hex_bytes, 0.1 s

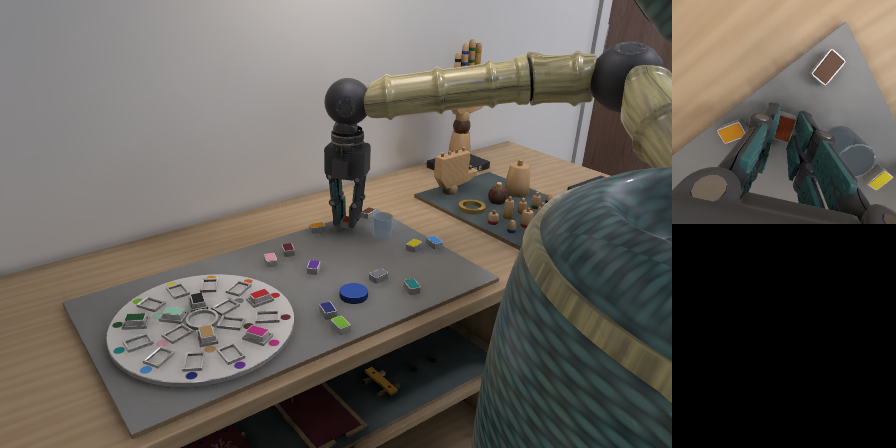R 22 534 1133, 0 100 0, 95 0 -32, 20. Camera 578, 0 44 90, 100 0 0

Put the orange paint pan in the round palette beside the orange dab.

7847D87BE8037FF80EDC5
